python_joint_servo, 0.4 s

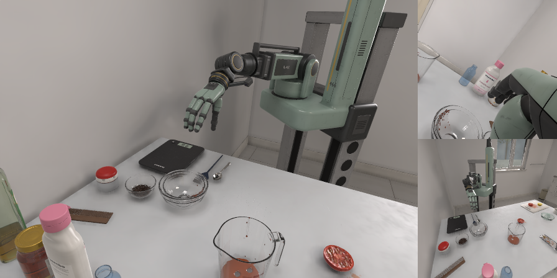R joints -24 96 18 16 22 -42 -27, 561 304 202, 25 23 -94, 70 63 34, 96, tips 15 -12 123, 21 106 124, 4 106 125, -13 107 122. Torso joints 553. Camera 780 931 499, -31 -84 -45, -94 33 4
arm.servo_j([-0.421, 1.669, 0.018, 0.016, 0.391, -0.741, -0.472])
arm.gripper.move(0.096)
arm.move_thumb(0.015, -0.012, 0.123)
arm.move_index(0.021, 0.106, 0.124)
arm.move_middle(0.004, 0.106, 0.125)
arm.move_ring(-0.013, 0.107, 0.122)
torso.move(0.553)

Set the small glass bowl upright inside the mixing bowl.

finish()
